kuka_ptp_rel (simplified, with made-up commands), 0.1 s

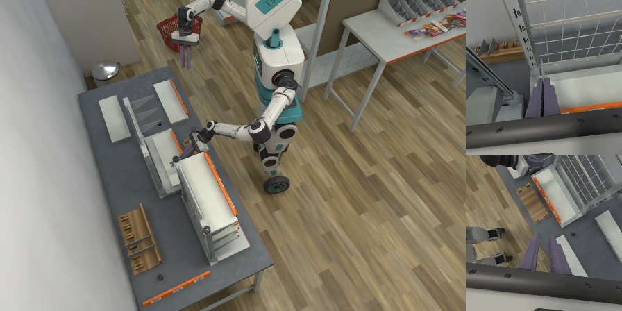R joints 119 21 -92 73 -61 86 -11, 522 -24 496, 13 32 -94, 92 -40 -1, 20. L joints 96 55 -124 103 -154 52 99, 621 356 202, 74 20 -64, 26 -97 0, 2. Torso joints 403. Base. Camera 499 1343 1709, -9 -53 -84, -99 17 -1

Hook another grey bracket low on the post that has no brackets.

R: PTP_REL {A1 -0.09, A2 0.17, A3 -0.04, A4 0.36, A5 -0.08, A6 -0.19, A7 0.12}
L: PTP_REL {A1 -1.70, A2 -0.34, A3 0.32, A4 -4.20, A5 -0.17, A6 -3.47, A7 -0.85}
L: GRIP(0.0)
SET_torso({t1 1.5})
